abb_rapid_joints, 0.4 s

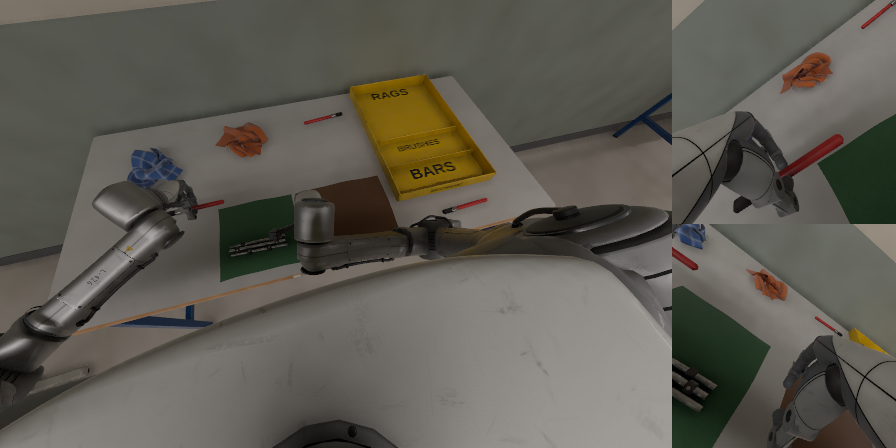R joints 22 20 -69 130 -10 -110 78, 421 -33 878, 0 1 -100, 100 -9 0, 16, tips 16 28 122, 17 74 124, 7 47 80, -11 44 71. L joints 18 53 -41 124 19 -74 59, 558 277 882, 0 -1 -100, -100 2 0, 2, tips 18 -38 122, 19 -64 123, 7 -48 68, -11 -46 61. Torso joints 786. Base. Camera 113 -18 1463, 41 -14 -90, -31 -95 0
T_ROB_R: MoveAbsJ [21.8,20.2,-69.0,129.5,-10.4,-110.3,77.6], vmax, fine, tool0;
T_ROB_R: g_MoveTo 16.3;
T_ROB_R: Set_thumb [16.0,28.0,122.0];
T_ROB_R: Set_index [17.5,74.1,123.8];
T_ROB_R: Set_middle [6.6,46.9,80.4];
T_ROB_R: Set_ring [-10.9,43.8,71.2];
T_ROB_L: MoveAbsJ [17.9,52.8,-41.5,124.0,19.4,-73.6,59.0], vmax, fine, tool0;
T_ROB_L: g_MoveTo 1.8;
T_ROB_L: Set_thumb [17.6,-38.3,122.3];
T_ROB_L: Set_index [19.0,-64.3,123.3];
T_ROB_L: Set_middle [7.1,-48.4,67.7];
T_ROB_L: Set_ring [-10.8,-46.5,60.5];
Set_torso [785.5];
Set_base [0.0,0.0,0.0];

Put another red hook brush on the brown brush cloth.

T_ROB_R: MoveAbsJ [18.0,32.9,-63.4,138.2,-6.2,-105.4,75.3], vmax, fine, tool0;
T_ROB_R: g_MoveTo 15.9;
T_ROB_R: Set_thumb [15.8,28.0,122.0];
T_ROB_R: Set_index [17.1,73.3,123.6];
T_ROB_R: Set_middle [6.6,46.9,80.6];
T_ROB_R: Set_ring [-10.9,43.9,70.9];
T_ROB_L: MoveAbsJ [19.5,49.0,-44.4,127.0,16.6,-79.3,61.0], vmax, fine, tool0;
T_ROB_L: g_MoveTo 0.0;
T_ROB_L: Set_thumb [16.7,-43.5,120.4];
T_ROB_L: Set_index [19.6,-59.8,121.4];
T_ROB_L: Set_middle [7.1,-47.9,68.4];
T_ROB_L: Set_ring [-10.8,-46.6,60.6];
Set_torso [784.7];
